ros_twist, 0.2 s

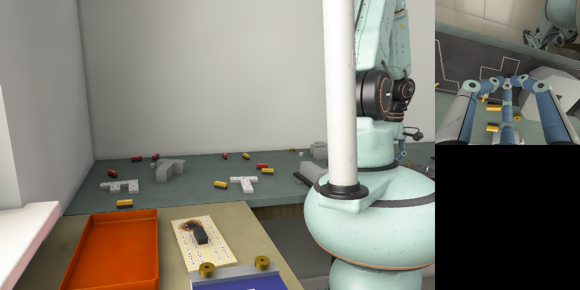R -11 -328 55, 0 0 -100, 75 66 0, 12, tips 0 -14 145, 12 7 145, -12 7 145. Base. Camera -327 775 381, 70 -67 -25, -70 -72 0

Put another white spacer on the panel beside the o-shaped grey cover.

twist: {linear: {x: 0.001, y: 0.001, z: -0.022}, angular: {x: 0.00, y: 0.00, z: 0.00}}
gripper: {position: 0.000}
thumb: {thumb_x: 0.000, thumb_y: 0.000, thumb_z: 0.000}
index: {index_x: 0.000, index_y: 0.000, index_z: 0.000}
middle: {middle_x: 0.000, middle_y: 0.000, middle_z: 0.000}
cmd_vel: {linear: {x: 0.000, y: 0.000}, angular: {z: 0.00}}
